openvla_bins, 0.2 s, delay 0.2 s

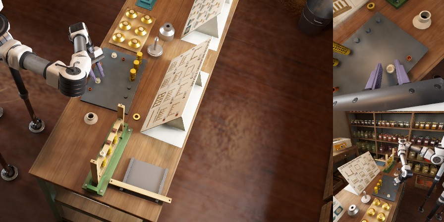R -306 -155 1819, 27 79 55, -76 52 -39, 31. Base. Camera 2404, 12 -48 -87

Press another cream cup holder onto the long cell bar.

127 131 134 128 128 128 71 128 128 128
